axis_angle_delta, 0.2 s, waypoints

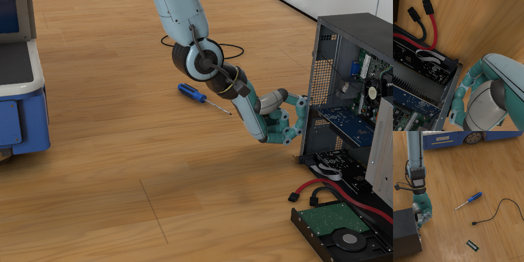R 434 763 86, 7 100 -6, -2 -6 -100, 0, tips 21 45 128, 23 62 131, 8 53 77, -12 51 68, -26 49 62. Camera 1283 236 573, -83 29 -47, 32 95 3

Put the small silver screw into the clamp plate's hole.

position: 0.1 0.0 0.2; thumb: 0.0 0.4 -0.1; index: 0.1 -0.4 -0.3; middle: 0.0 0.0 0.0; ring: 0.0 0.0 0.0; little: 0.1 0.0 0.0
